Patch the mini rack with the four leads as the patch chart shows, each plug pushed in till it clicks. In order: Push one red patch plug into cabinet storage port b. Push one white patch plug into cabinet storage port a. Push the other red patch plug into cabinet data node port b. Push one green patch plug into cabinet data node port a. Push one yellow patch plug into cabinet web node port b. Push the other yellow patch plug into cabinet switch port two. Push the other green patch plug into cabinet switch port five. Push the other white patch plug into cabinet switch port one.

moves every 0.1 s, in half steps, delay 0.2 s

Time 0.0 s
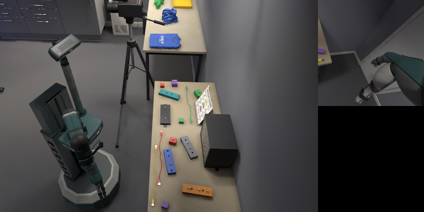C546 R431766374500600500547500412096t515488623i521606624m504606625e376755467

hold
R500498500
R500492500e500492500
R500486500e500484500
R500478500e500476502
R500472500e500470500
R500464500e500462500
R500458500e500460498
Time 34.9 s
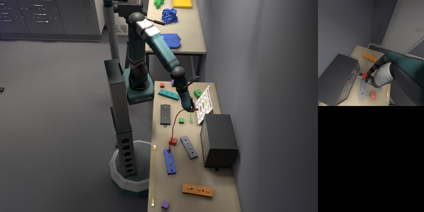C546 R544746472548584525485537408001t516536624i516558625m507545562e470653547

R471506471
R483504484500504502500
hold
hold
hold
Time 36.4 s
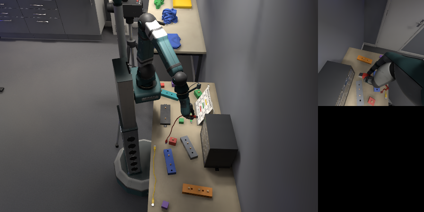C546 R552747467548585521475536410001t516536624i516558625m507545562e490653550

hold
hold
hold
hold
hold
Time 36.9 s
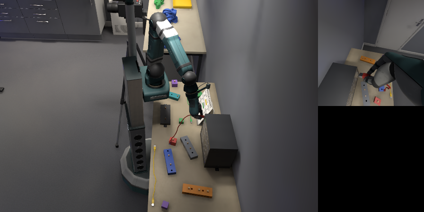C546 R557747466549585520473536411001t516536624i516558625m507545562e496653551

hold
hold
hold
hold
hold
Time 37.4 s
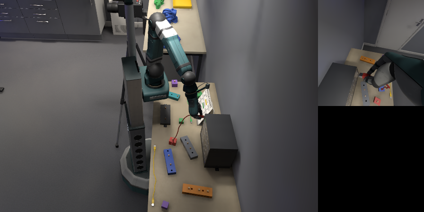C546 R557747467549585520473536411001t516536624i516558625m507545562e496653551

hold
hold
hold
hold
hold
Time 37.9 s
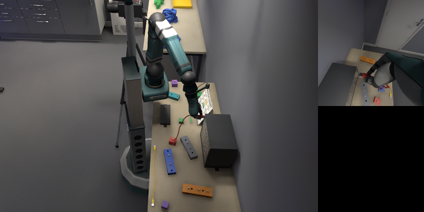C546 R558747467549585520473536411001t516536624i516558625m507545562e496653551

hold
hold
hold
hold
hold
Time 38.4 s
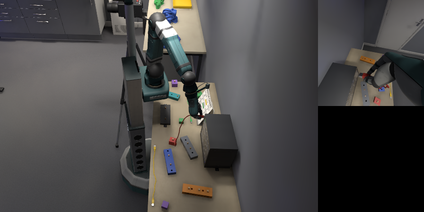C546 R558747467549585520473536411001t516536624i516558625m507545562e496653551

hold
R476496498502502504500
R450492495501502506500
R426488495501504508500
R410486498503504510500
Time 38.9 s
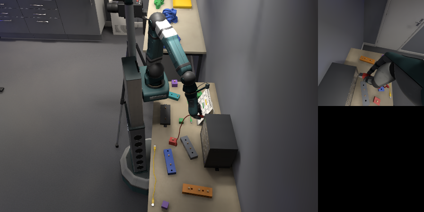C546 R554747466547586520472537411001t516536624i516558625m507545562e495653553

R401486501505504513500
R401488505507504513500
R401498511507504513500
R402512515507504511500
R418538514505504509500
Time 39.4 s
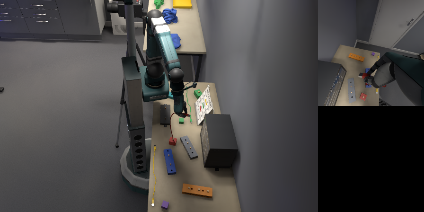C546 R531744467540589522465537414001t516536624i516558625m507545562e492653561

R437564512505502507500
R463584507
R486592501500500502500
R511592495494498499500
R533584491490496497500
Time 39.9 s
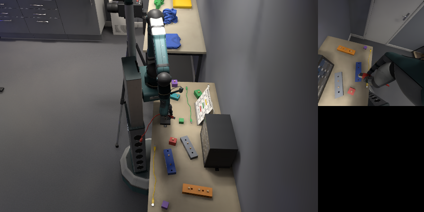C546 R516762471536590525461538416001t516536624i516558625m507545562e493653555

R555570489485494493500
R571558489481494490500
R581552491479494486500
R583550494479494484500
R577558497480494482500
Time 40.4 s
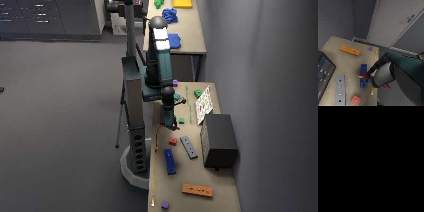C546 R531780468541590514468529410001t516536624i516558625m507545562e499655538

R570568499478496480500
R558578501478500480500
R546586502480500480500
R536592501482502480500
R530596499482502480500
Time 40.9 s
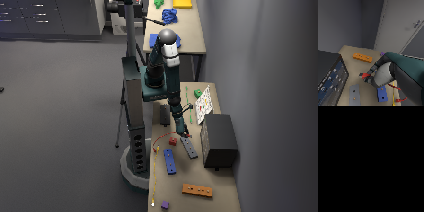C546 R546797467553585501474517405001t516536624i516558625m507545562e514667514

R528596497484502482500
R530594497486500483500
R534592497487498485500
R537590495491496489500
R535578495495496493500
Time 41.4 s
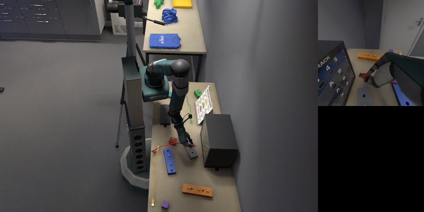C546 R555822466566574489475507403001t516536624i516558625m507545562e531699491

R533564495496496496500
R526546496498496496500
R518532498498496498500
R510516499
hold
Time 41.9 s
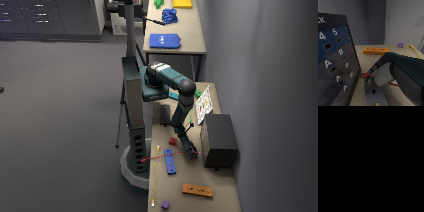C546 R564839464570570489480505402001t516536624i516558625m507545562e538717487

hold
hold
hold
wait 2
R502504498500500498500
R506508499498500496500
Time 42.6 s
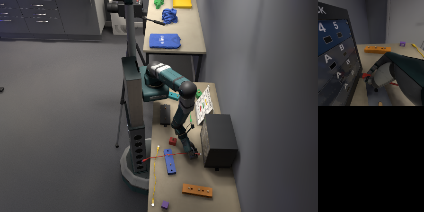C546 R564841464571570489480504402001t516536624i516558625m507545562e539718487

R510510499499500494500
R512510499499500494500
R514506499
R514502499500498500500
R512500499500498500500
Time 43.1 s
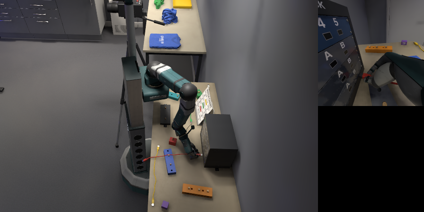C546 R568843464573567488481504402001t516536624i516558625m507545562e540722487

R510498499500498500500
R506500503
R504500504
R504500502500498500500
R506500501
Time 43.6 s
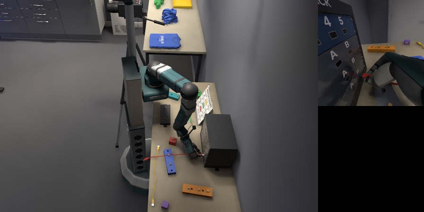C546 R570843464573567489482504402001t516536624i516558625m507545562e542722488

hold
R504500500
Rt503530486
hold
hold
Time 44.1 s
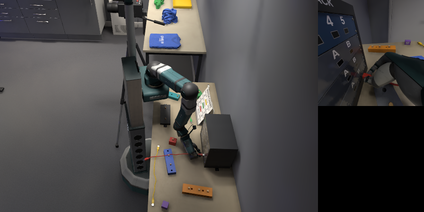C546 R570843464573567490483504402001t516536624i516558625m507545562e542721488

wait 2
R502500500t506540478i509460475
Rt506542475i509458472
R506498499i510458471
R512496497500498500500t506542475
R514496497
R514498497500498500500
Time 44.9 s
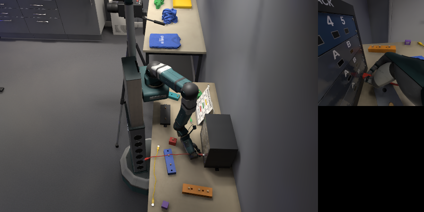C546 R570842464573567490483504402000t515536624i516558625m507545562e542721488

R516498499500498500500
R520500500500496500500
R522500500
R522500502500496500500
hold
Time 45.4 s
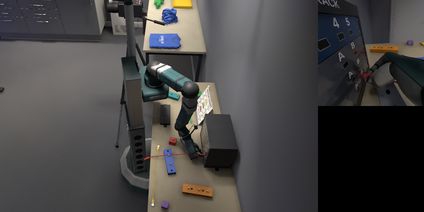C546 R573842464573567492485504401000t513538623i516559625m507545562e543720489

hold
hold
R502502496500502500500t505522491i505474489
R495504493t501500500i500499500
R494504495498502500500t500499500i500503500
R496500498t499498499i499505500
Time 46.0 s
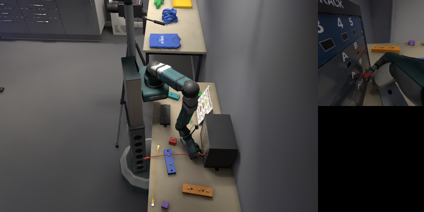C546 R574842464573568492485505401000t511538623i516560626m507545562e543720489

R490492499500502500500t500491500i499510500m500500502
R482480500500504500500t502490500i499507500m500497504
R474468504500506500500t504490501i500503500m500500506
R467462505500506500500t503496501m500498506
R469466505500506500500m500500507
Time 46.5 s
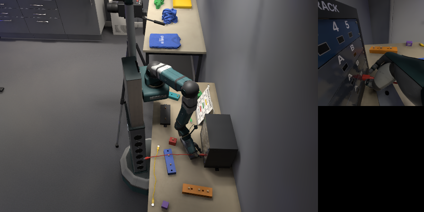C546 R570839464573567490483504402014t512527623i515569626m507543565e541716489

R476470504500504500500
R482476502500504500500t501501500m500501504
R486484503
hold
hold
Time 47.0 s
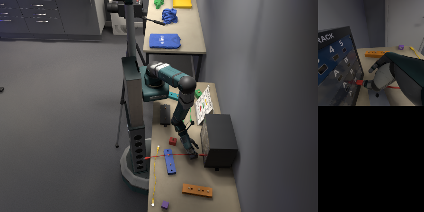C546 R563831465573567487478504403016t515525624i515569626m507543574e537709489

R500500500
hold
R500496502
R503474510504498504500
R506448521509494509500
R511422533513488515500
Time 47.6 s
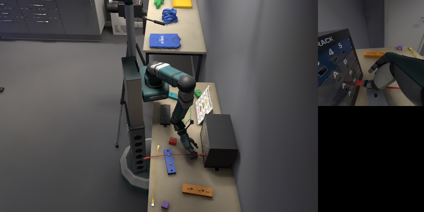C546 R563828465572568488479505402016t515525624i515569626m507543574e536706490

R514408541514484519500
R518402546514482519500
R521402550514480519500
R527404553514478519500
R533408557514476519500
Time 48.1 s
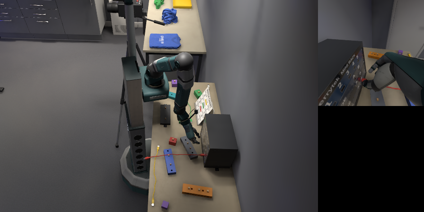C546 R566808475562579504489513401016t515525624i515569626m507543574e527674512

R538414562512474517500
R546422565510472517500
R556434569509468515500
R563446576505466513500
R571464583503466508500
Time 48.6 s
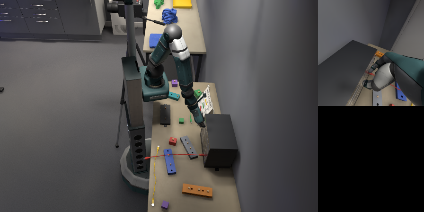C546 R575784494542587526511524404016t515525624i515569626m507543574e513657538

R574482589502466504500
R576494593500466502500
R571500597500466500500
R565504600498466500500
R561508602498468498500
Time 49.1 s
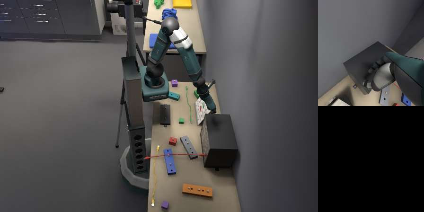C546 R592779516528588538539525412016t515525624i515569626m507543574e515657545

R557512604498468498500
R552518607498468498500
R546520609498470496500
R540524610500472496500
R534526612500472496500
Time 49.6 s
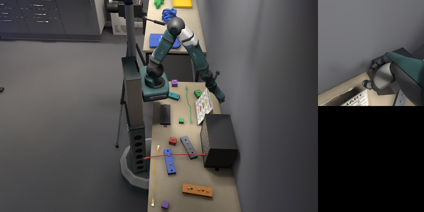C546 R605782542517589542564523426016t515525624i515569626m507543574e524659550

R532528611501472494500
R526532611501472494500
R522534611501474494500
R516536612501474494500
R514538612501474492500
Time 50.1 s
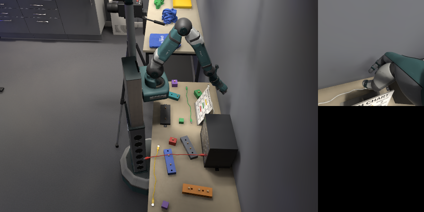C546 R612789567510589545579520443016t515525624i515569626m507543574e535664558

R510540609501474492500
R508544609501476492500
R506548607503476492500
R504550605503478492500
R502554603503478492500
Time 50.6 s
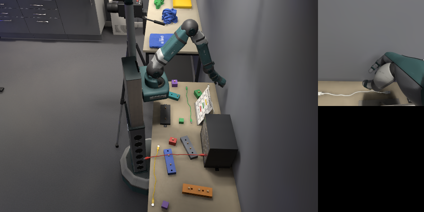C546 R615801598504588547592514465016t515525624i515569626m507543574e546673570

R503560599503478492500
R501566595503480492500
R498570590503482492500
R494576586503484492500
R495580576503486494500
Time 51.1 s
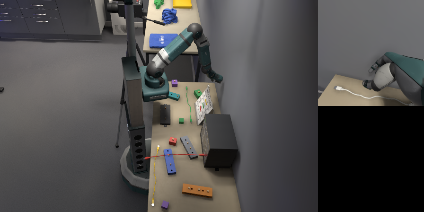C546 R615815621501588548598509481016t515525624i515569626m507543574e555688585

R494578560502488496500
R494572544502492496500
R495558528
R499542514502498498500
R499522506
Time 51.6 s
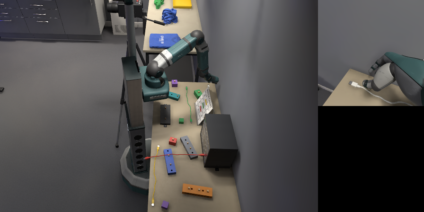C546 R614835637499587549600506492016t515525624i515569626m507543574e561706596

hold
R500500500
hold
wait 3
R499508506498498500500
R499516512498496500500
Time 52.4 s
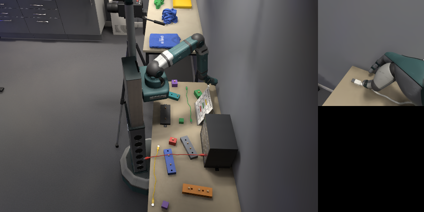C546 R614838638499587550600505493016t515525624i515569626m507543574e562709597

R496526518498494498500
R496530522498494498500
R498534520498494500500
R499534516
R499530512500498498500
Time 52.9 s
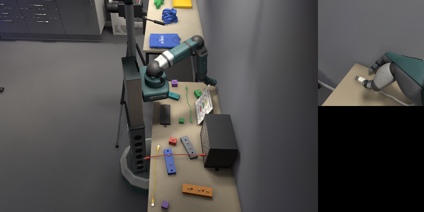C546 R613845643497588548600504498016t515525624i515569626m507543574e563716600

R499524510500498498500
R499516506
R500512502
hold
R500502500500500500500
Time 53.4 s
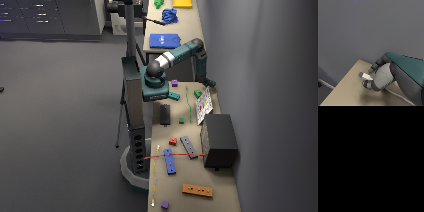C546 R613851645497588548600504499016t515525624i515569626m507543574e563722602

R498500500
hold
R500500500
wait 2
Rt500504500i500494500
hold
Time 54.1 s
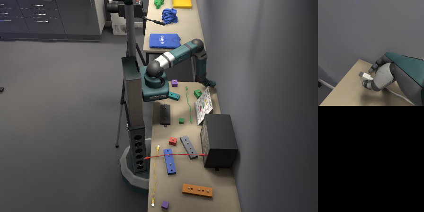C546 R613851645497588548600504499015t515525624i515568626m507543574e563722602

Rt500504500i501493499
Rt500504500i501493499
Ri501494500
Rt500503500
Rt500504500
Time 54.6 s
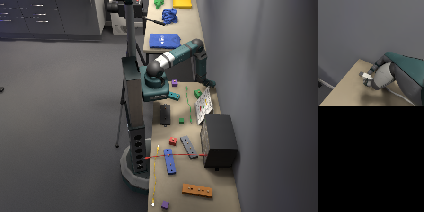C546 R613851645497588548600504499005t515531624i516559625m507543574e563722602

Rt500502500i500497499
Rt500506498i501493497m500500498
Rt501509497i502490496m500500497
R500500500502502500500m500500497
R498500498510508501500t501510497i501491497m500500497
R498502496520518502500m500500497
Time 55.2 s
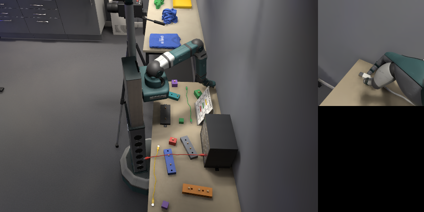C546 R613851645497587549600504499003t515532624i517557625m507544571e563722602

R496504496530524499500m500500497
R497504494539526496500
R497506494545526492500i502490497m500500497
R495508493547524490500
R494508495541518490500
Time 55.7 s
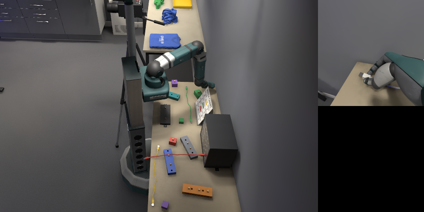C546 R613851645509573568598505482002t515533624i516557625m507544568e564729602

R496506498531512491500m500500497
R498504498518506496500
hold
R502506502m500501498
hold
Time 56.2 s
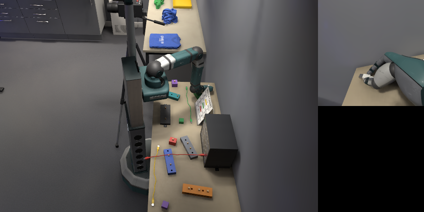C546 R612851644522552583595507471002t515533624i517557625m507544564e565737602

hold
Rt501512496i501487495m500500501
Rt503522492i504478490
Rt504529487i506470484
R500500502505500494500t504529487
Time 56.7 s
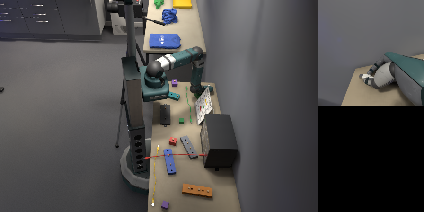C546 R612851644522552582595507471002t515533624i516557625m507545563e565737602

R500480498t504530487
R500452496503500494500t504529487m500500499
R496422500498498498500i506470484
R493404511492494499500
R491402527488490499500
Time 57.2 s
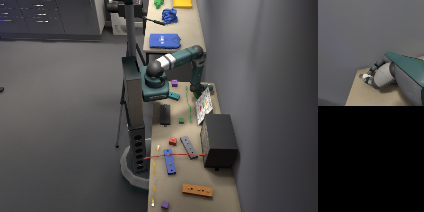C546 R612842644522552583596505471001t515534623i516557625m507545563e564728602

R490402537486488501500
R490402539484486501500
R490402537482484500500
R489402529482486500500
R490398521484488499500
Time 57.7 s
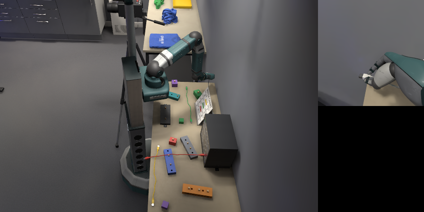C546 R609818651514561578598502481001t515534623i516557625m507545563e555700601

R493396511484488499500
R494396501484490499500
R495396493484490497500
R495398491484490497500
R497398490486492497500
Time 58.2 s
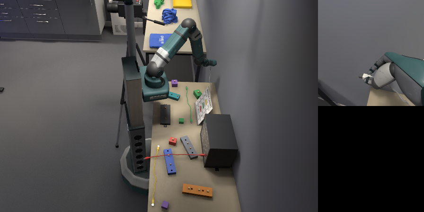C546 R607791654507573568600499491001t515534623i516557625m507545563e540676591

R497398488486492497500
R497398486484492497500
R497400486484492499500
R497410488488492499500
R497424488490494497500
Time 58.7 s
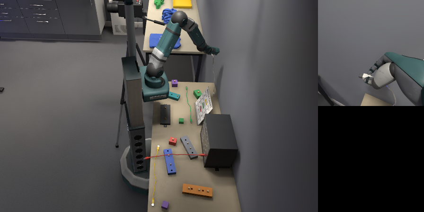C546 R606761649504582557600495501001t515534623i516557625m507545563e523662578

R499444490492494499500
R501460494494496499500
R500478496
R500494498
hold
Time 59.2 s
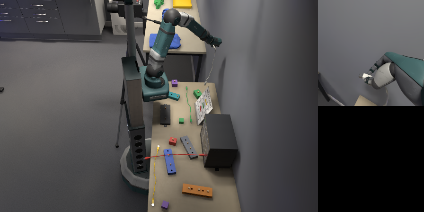C546 R606748647503585552600494505001t515534623i516557625m507545563e516658572

hold
hold
R500500500
hold
hold
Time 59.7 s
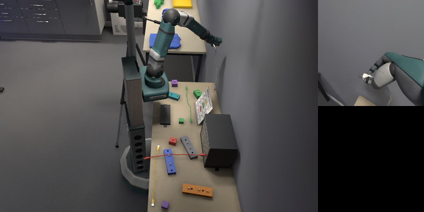C546 R606748647503585552600494505001t515534623i516557625m507545563e516658572

hold
hold
hold
hold
hold
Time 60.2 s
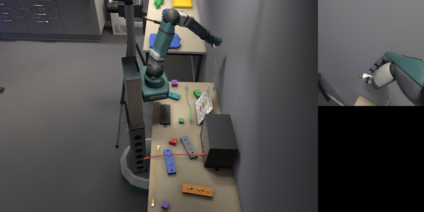C546 R606748647503585552600494505001t515534623i516557625m507545563e516658572

hold
hold
hold
R508488479498504502500
R516476453496508504500
